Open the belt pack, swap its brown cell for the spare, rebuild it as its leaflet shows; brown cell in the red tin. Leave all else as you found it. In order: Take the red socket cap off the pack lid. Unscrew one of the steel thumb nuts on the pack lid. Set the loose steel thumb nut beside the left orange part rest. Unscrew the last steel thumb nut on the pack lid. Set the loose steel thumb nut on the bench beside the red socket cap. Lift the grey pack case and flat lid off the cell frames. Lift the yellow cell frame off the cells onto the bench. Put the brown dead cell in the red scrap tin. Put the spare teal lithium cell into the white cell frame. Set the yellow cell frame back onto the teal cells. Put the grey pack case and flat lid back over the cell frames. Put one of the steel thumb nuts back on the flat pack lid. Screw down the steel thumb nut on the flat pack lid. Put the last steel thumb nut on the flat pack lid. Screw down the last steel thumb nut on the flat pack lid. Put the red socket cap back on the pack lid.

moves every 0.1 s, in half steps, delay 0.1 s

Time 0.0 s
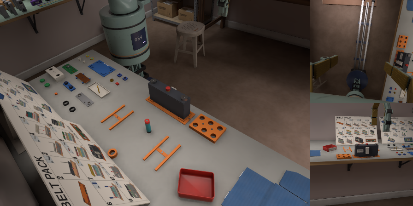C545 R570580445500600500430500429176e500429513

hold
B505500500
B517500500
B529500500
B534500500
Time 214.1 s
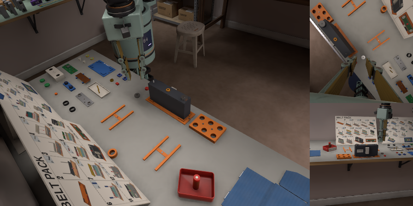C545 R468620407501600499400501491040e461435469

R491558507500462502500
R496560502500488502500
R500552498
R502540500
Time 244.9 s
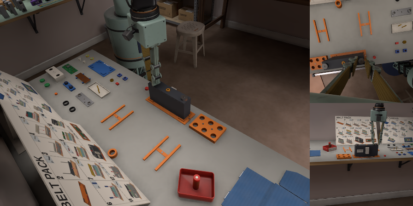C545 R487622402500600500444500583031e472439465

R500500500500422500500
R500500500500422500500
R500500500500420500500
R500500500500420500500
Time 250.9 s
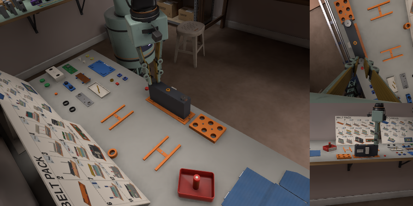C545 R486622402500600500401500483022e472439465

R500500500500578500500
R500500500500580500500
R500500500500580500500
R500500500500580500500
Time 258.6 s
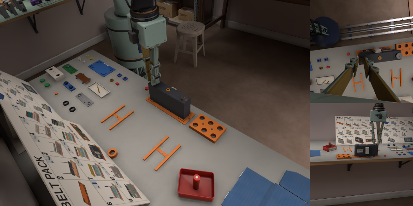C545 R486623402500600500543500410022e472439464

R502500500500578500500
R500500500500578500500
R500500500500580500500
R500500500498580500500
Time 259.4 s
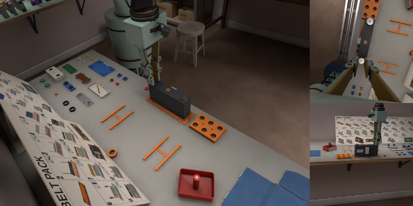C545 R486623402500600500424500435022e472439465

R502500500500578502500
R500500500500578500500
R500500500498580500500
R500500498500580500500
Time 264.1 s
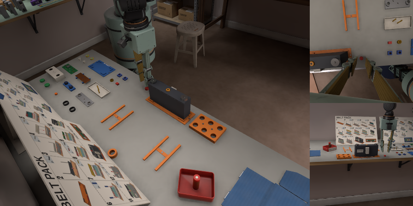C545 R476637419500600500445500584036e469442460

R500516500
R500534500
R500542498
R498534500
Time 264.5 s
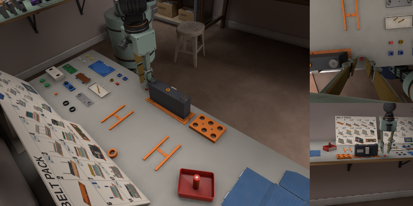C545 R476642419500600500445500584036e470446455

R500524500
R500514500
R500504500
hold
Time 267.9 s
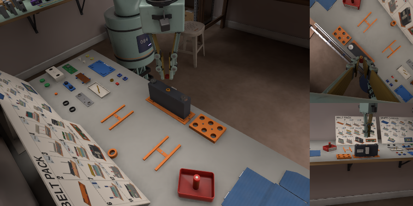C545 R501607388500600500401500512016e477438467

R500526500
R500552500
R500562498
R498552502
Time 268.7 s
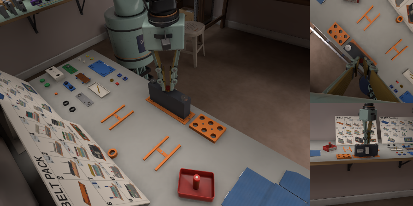C545 R500621388500600500401500512016e480445459

R500508500
R500508500
R500512500
R500514500
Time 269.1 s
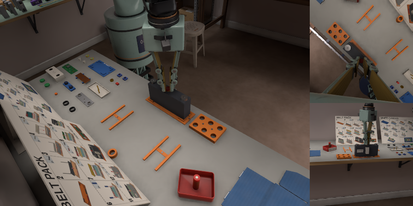C545 R500622388500600500401500512016e480445459

R500514500
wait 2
R500506500
R500500500500500500520
R500498500
hold
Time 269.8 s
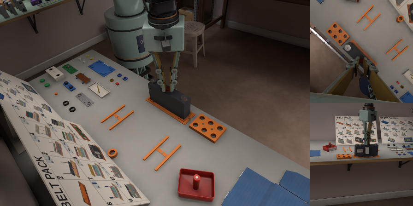C545 R500622388500600500401500512016e480445459

hold
hold
hold
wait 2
R500478500
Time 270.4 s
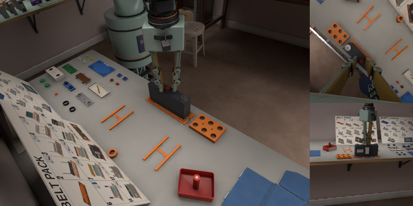C545 R500622388500600500401500512036e480445459

R502456502500500500540
R507442507500500500540
R512440513500500500540
R518430520500500500535
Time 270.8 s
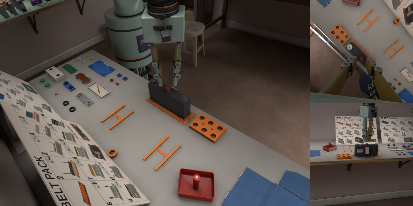C545 R501612389500600500401500512052e479439467

R523422526
R525420527
R525422525
R521438522
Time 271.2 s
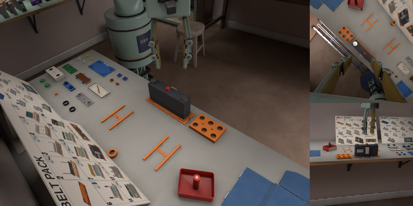C545 R506597394500600499401500512080e478432477

R516456514
R507478507
R502494502
hold
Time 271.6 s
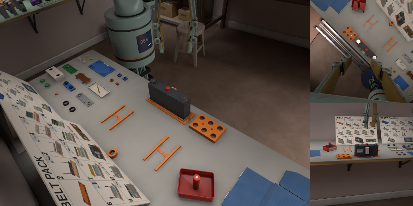C545 R509587397500600499401500512080e478428484

hold
hold
hold
hold
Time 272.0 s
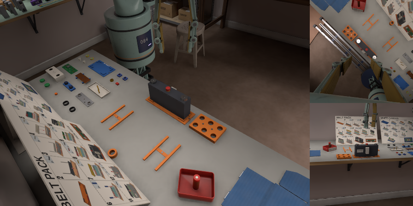C545 R509587397500600500401500512080e478428484

hold
hold
hold
hold
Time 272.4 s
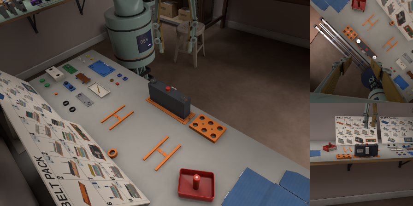C545 R509587397500600500401500512080e478428484

hold
hold
hold
hold
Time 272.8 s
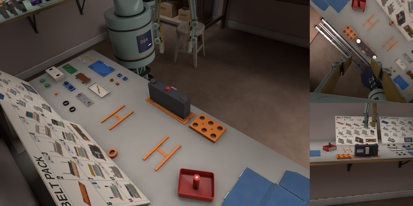C545 R509587397500600500401500512080e478428484

done
